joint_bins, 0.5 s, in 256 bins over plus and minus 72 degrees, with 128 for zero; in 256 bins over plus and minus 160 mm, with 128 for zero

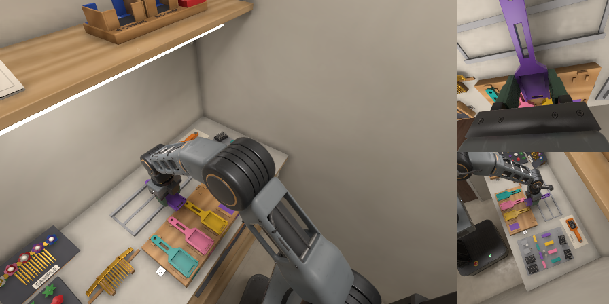R joints 14 45 83 0 51 -6, 582 -126 84, 1 0 -100, -14 -99 0, 51. Torso joints 493. Base. Camera 210 162 759, 30 -61 -73, -89 -45 1

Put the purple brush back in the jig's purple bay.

145 107 166 128 111 111 112 128 128 128 128
